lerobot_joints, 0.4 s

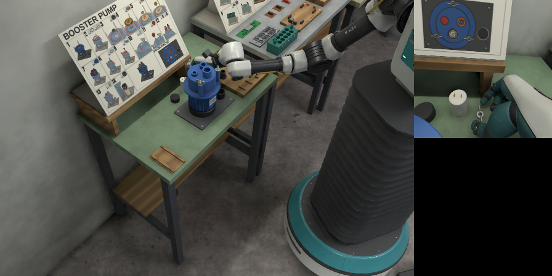R joints 25 22 69 -10 -57 89, 589 -492 805, 49 11 -87, 21 -98 0, 19, tips 15 23 124, 15 70 125, 6 44 74, -10 40 66, -21 39 60. Torso joints 333. Base. Camera 933 649 1898, -21 -60 -77, -94 33 0
{"j1.pos": 25.0, "j2.pos": 22.2, "j3.pos": 69.2, "j4.pos": -10.4, "j5.pos": -57.0, "j6.pos": 88.8, "grip.pos": 20, "thumb_x.pos": 14.7, "thumb_y.pos": 23.2, "thumb_z.pos": 124.0, "index_x.pos": 15.2, "index_y.pos": 70.4, "index_z.pos": 125.0, "middle_x.pos": 6.3, "middle_y.pos": 43.5, "middle_z.pos": 74.2, "ring_x.pos": -9.5, "ring_y.pos": 40.5, "ring_z.pos": 66.0, "little_x.pos": -21.3, "little_y.pos": 39.4, "little_z.pos": 59.6, "t1.pos": 332.6, "forward.pos": 0.0, "left.pos": 0.0, "turn_left.pos": 0.0}

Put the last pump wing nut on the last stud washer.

{"j1.pos": 24.9, "j2.pos": 22.1, "j3.pos": 68.6, "j4.pos": -10.7, "j5.pos": -56.4, "j6.pos": 89.0, "grip.pos": 14, "thumb_x.pos": 14.7, "thumb_y.pos": 27.1, "thumb_z.pos": 124.0, "index_x.pos": 15.2, "index_y.pos": 67.5, "index_z.pos": 125.0, "middle_x.pos": 6.5, "middle_y.pos": 43.4, "middle_z.pos": 74.3, "ring_x.pos": -9.5, "ring_y.pos": 40.5, "ring_z.pos": 66.1, "little_x.pos": -21.2, "little_y.pos": 39.4, "little_z.pos": 59.7, "t1.pos": 332.7, "forward.pos": -0.2, "left.pos": 0.0, "turn_left.pos": 0.0}
